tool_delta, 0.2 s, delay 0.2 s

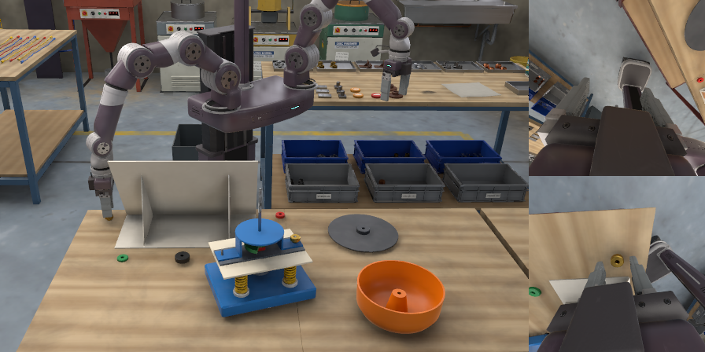R -482 874 1497, 0 100 0, -17 0 99, 46. L 457 581 1810, 0 100 0, -74 0 -67, 94. Base. Camera 914, 1 45 89, 100 -2 0

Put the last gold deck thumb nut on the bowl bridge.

R500500523500500500500 L500500500 B500500500
